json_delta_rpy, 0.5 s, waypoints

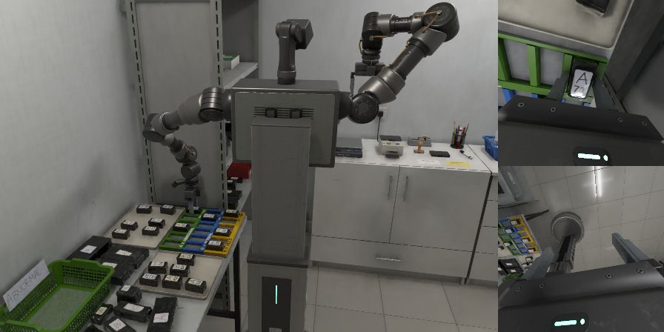R 339 -306 1389, 0 0 -100, 0 -100 0, 110. L 371 468 787, 0 0 -100, 100 -4 0, 46. Base. Camera -1336 -99 1729, 91 15 -37, 16 -99 -1

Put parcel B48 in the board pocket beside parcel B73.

{"right": {"position": {"x": -0.1, "y": -0.2, "z": 0.0}}, "left": {"position": {"x": -1.2, "y": 35.0, "z": 40.2}, "rotation": {"roll": 0.0, "pitch": 0.0, "yaw": -1.1}, "grip": 0.48}}
